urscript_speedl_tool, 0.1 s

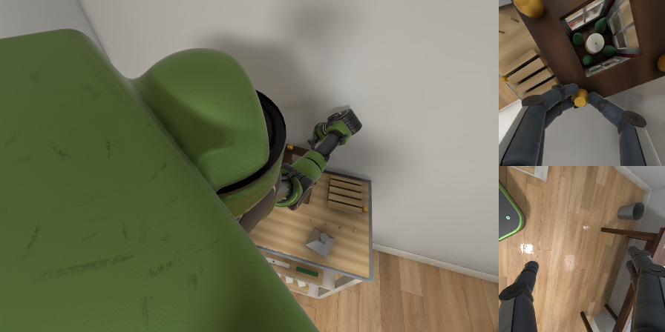R 404 887 -250, 43 90 2, 90 -43 3, 126, tips 0 -75 146, 12 74 147, -12 74 147. L 297 789 629, 2 100 -3, -64 4 77, 15, tips 0 16 144, 12 -14 146, -12 -17 146. Base. Head 68 55. Camera 998, 0 82 58, 100 0 0

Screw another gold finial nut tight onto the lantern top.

speedl(in_tool([0.000, 0.000, 0.000, 0.00, 0.00, 0.00]), a=5) # right
rq_move(0) # right
set_thumb([0.000, 0.000, 0.000]) # right
set_index([0.000, 0.000, 0.000]) # right
set_middle([0.000, 0.000, 0.000]) # right
speedl(in_tool([0.006, -0.005, -0.001, 0.00, 0.00, 0.05]), a=5) # left
rq_move(254) # left
set_thumb([0.000, 0.000, 0.000]) # left
set_index([0.000, 0.000, 0.000]) # left
set_middle([0.000, 0.012, -0.006]) # left
set_base([0.000, 0.000, 0.00])
set_head([0.00, 0.00])
